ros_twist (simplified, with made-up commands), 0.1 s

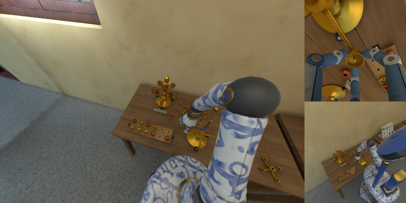R 422 124 121, 1 1 -100, -63 78 0, 32, tips 0 -24 146, 20 12 146, -21 11 146. Base. Camera 8 185 829, 57 28 -78, 44 -90 0

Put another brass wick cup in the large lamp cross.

twist: {linear: {x: 0.000, y: 0.000, z: 0.000}, angular: {x: 0.00, y: 0.00, z: 0.00}}
gripper: {position: 0.017}
thumb: {thumb_x: 0.000, thumb_y: 0.000, thumb_z: 0.000}
index: {index_x: 0.000, index_y: 0.000, index_z: 0.000}
middle: {middle_x: 0.000, middle_y: 0.000, middle_z: 0.000}
cmd_vel: {linear: {x: 0.000, y: 0.000}, angular: {z: 0.00}}
